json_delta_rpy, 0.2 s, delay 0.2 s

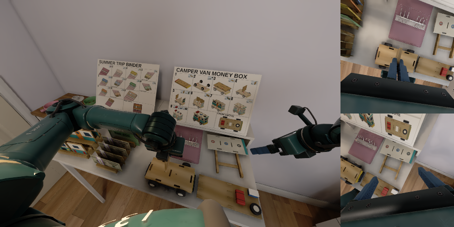R 474 -236 200, 40 31 -86, 61 -79 -1, 110. L 362 104 179, 34 2 -94, 5 -100 -1, 5. Base. Head 16 39. Camera 112 23 571, 75 22 -62, 28 -96 0

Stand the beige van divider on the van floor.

{"left": {"position": {"x": -0.4, "y": 0.0, "z": -21.5}, "grip": 0.00}}
